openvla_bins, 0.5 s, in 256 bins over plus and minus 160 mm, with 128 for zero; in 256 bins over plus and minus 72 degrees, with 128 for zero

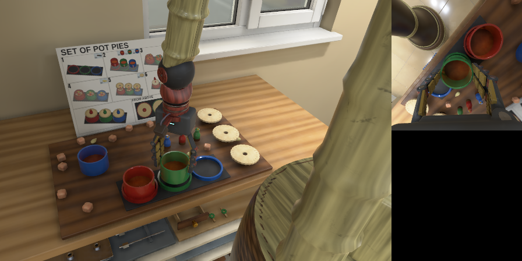R -58 88 825, -5 80 60, -94 -24 24, 82. Base. Camera 651, 6 -80 -59

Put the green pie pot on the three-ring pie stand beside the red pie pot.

127 133 133 128 129 128 143 128 128 128
